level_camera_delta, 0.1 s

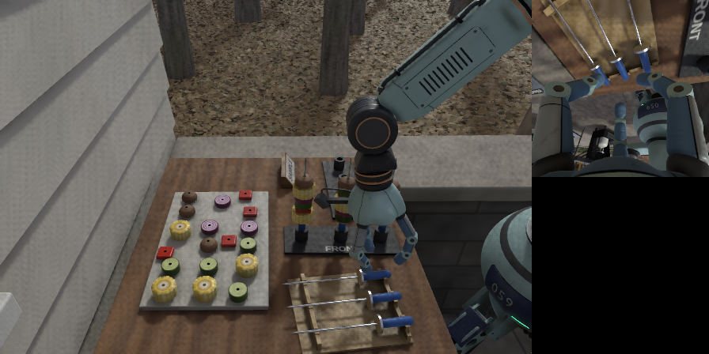R 195 532 516, 16 98 -14, 73 -2 69, 52, tips 0 -34 147, 29 17 147, -30 17 147. Base. Camera 656, -1 57 82, 100 1 0

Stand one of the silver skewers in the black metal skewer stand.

R500527489505530490501t500500500i500500500m500500500 B500500500
